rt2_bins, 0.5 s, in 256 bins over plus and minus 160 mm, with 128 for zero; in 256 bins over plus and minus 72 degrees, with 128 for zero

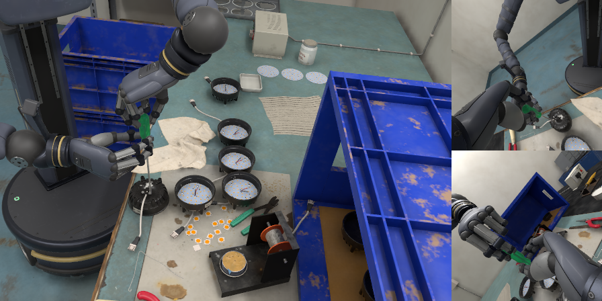R 601 -42 203, 8 100 1, 100 -8 0, 12, tips 15 34 124, 23 61 125, 6 60 125, -10 40 60, -21 40 54. L 600 -35 250, 0 0 -100, 61 79 0, 9, tips 19 -35 124, 24 -57 125, 5 -60 124, -10 -43 56, -22 -42 50. Camera 1139 -360 743, -52 53 -67, 65 75 9

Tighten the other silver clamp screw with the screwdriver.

0 128 128 128 128 128 128 255 128 128 128 128 128 128 128 128 128 127 129 127 128 129 127 128 127 129 128 128 128 255 127 128 128 128 128 128 128 128 128 128 128 128 128 128 128
